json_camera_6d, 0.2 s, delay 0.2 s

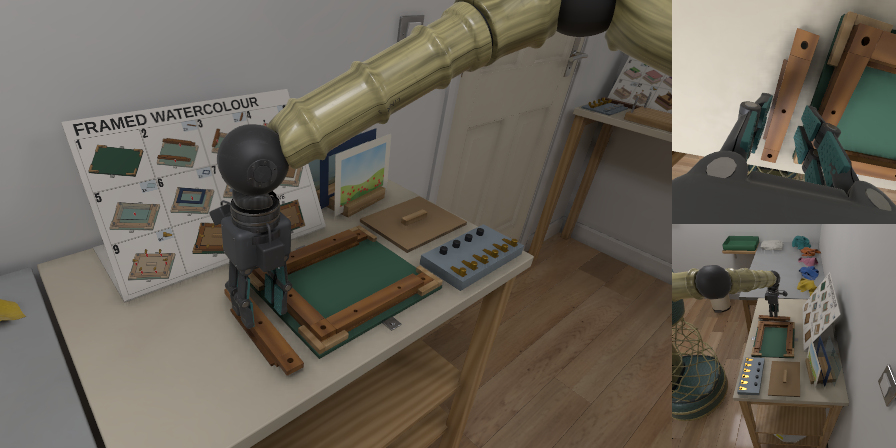R -115 118 666, -6 85 53, 81 -27 52, 42. Camera 1316, 5 -85 -52
{"arm": {"position": [-0.115, 0.118, 0.666], "rotation": [-0.582, -0.457, 0.673, 0.811, -0.266, 0.521], "gripper": 0.042}}

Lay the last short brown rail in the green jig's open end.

{"arm": {"position": [-0.115, 0.139, 0.680], "rotation": [-0.589, -0.454, 0.668, 0.806, -0.269, 0.527], "gripper": 0.042}}
